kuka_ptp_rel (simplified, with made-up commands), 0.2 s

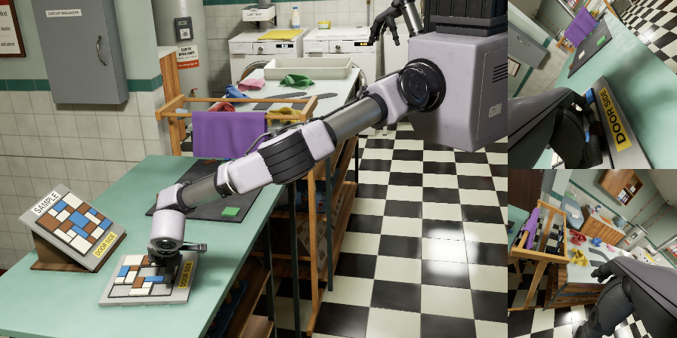R joints 65 23 87 23 -115 -1, 611 -426 402, 0 0 -100, 100 0 0, 96, tips 15 -12 123, 26 105 124, 5 106 125, -16 106 122, -40 102 103. L joints -26 82 69 135 -38 -87, 359 704 21, 13 16 -98, -86 52 -3, 9, tips 15 -28 109, 22 -58 109, 5 -45 63, -12 -44 55, -28 -40 50. Torso joints 789. Base. Camera -703 1204 783, 74 -55 -39, -62 -78 -7

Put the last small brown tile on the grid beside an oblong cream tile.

L: GRIP(0.0)
